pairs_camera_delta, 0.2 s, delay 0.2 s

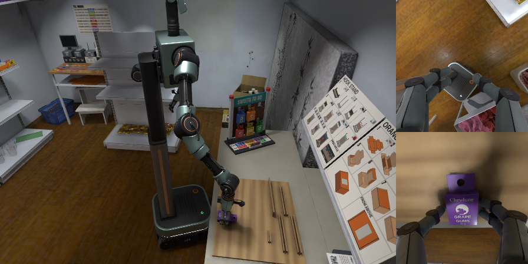R 133 417 1274, -4 79 61, -16 60 -79, 64, tips 0 -41 146, 12 40 146, -12 40 147. L -174 -169 1930, -33 75 57, 69 -22 69, 39, tips 0 29 146, 12 -28 146, -12 -28 147. Base. Camera 1878, -3 -84 -55

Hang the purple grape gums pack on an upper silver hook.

R: position x=+0 y=+0 z=+0 grip=-25 thumb thumb_x=+0 thumb_y=+5 thumb_z=-1 index index_x=+0 index_y=-9 index_z=+0 middle middle_x=+0 middle_y=-5 middle_z=+0 | L: position x=+0 y=+0 z=+0 rotation rx=+0.0 ry=+0.0 rz=+0.0 grip=+1 thumb thumb_x=+0 thumb_y=+0 thumb_z=+0 index index_x=+0 index_y=+0 index_z=+0 middle middle_x=+0 middle_y=+0 middle_z=+0 | base forward=+0 left=+0 turn_left=+0.0
